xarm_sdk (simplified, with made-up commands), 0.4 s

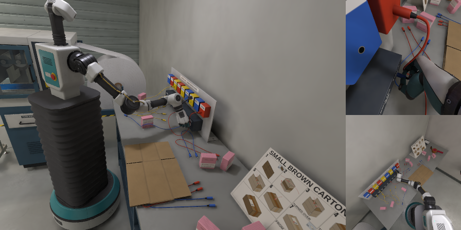R 401 -688 64, 48 -9 -87, -63 -73 -27, 0, tips 17 36 106, 18 56 109, 6 44 65, -10 40 58, -21 39 54. Base. Camera -699 -1125 764, 79 40 -47, 50 -86 9
arm.set_servo_cartesian([401.3, -688.0, 64.1, -162.5, -24.0, -48.0])
arm.set_gripper_position(0)
arm.move_thumb(17.1, 35.6, 106.0)
arm.move_index(18.4, 55.9, 108.9)
arm.move_middle(6.5, 43.5, 64.9)
arm.move_ring(-9.5, 40.3, 57.8)
arm.move_little(-20.7, 38.5, 53.7)
base.move(0.0, 0.0, 0.0)

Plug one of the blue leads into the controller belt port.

arm.set_servo_cartesian([408.3, -692.4, 66.8, -162.5, -24.3, -47.8])
arm.move_thumb(21.7, 59.8, 87.8)
arm.move_index(25.5, 28.0, 86.2)
arm.move_middle(6.4, 43.6, 64.8)
arm.move_ring(-9.8, 40.7, 57.6)
arm.move_little(-20.1, 38.5, 54.0)
base.move(0.2, -0.2, 0.0)
